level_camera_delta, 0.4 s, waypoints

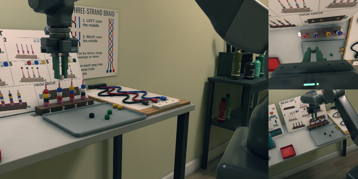R -239 137 862, 0 100 -1, 70 0 71, 16. Camera 272, 1 20 98, 100 -3 0

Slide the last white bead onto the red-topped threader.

R446493506501500500496
